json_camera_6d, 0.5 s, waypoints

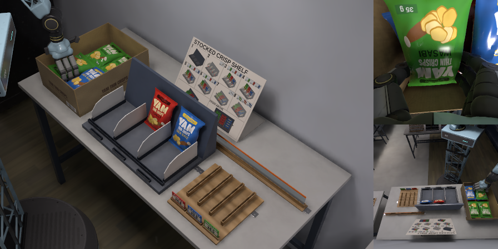R -569 -249 2182, 0 71 70, 57 57 -59, 105, tips 0 -66 176, 30 61 178, 0 63 178, -30 61 178. Base. Camera 1472, 0 -70 -72
{"arm": {"position": [-0.569, -0.249, 2.182], "rotation": [0.822, -0.399, 0.407, 0.570, 0.574, -0.588], "gripper": 0.105, "thumb": [0.000, -0.066, 0.176], "index": [0.030, 0.061, 0.178], "middle": [0.000, 0.063, 0.178], "ring": [-0.030, 0.061, 0.178]}, "base": [0.000, 0.000, 0.000]}

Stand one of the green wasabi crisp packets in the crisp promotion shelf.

{"arm": {"position": [-0.567, -0.247, 2.179], "rotation": [0.822, -0.398, 0.407, 0.569, 0.574, -0.588], "gripper": 0.088, "thumb": [0.000, -0.059, 0.176], "index": [0.030, 0.054, 0.178], "middle": [0.000, 0.054, 0.178], "ring": [-0.030, 0.053, 0.178]}, "base": [0.000, 0.000, 0.000]}
